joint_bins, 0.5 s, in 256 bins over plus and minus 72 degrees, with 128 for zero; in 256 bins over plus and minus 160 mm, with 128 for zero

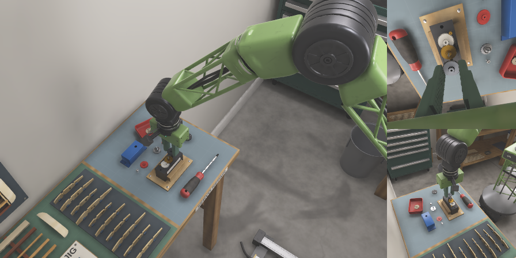R joints 2 43 94 0 43 -79, 911 -27 947, 0 0 -100, 97 -23 0, 24. Torso joints 641. Base. Camera 599 541 1886, 24 -57 -79, -93 -37 -1

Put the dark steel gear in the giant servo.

128 129 129 128 127 128 1 128 128 128 128
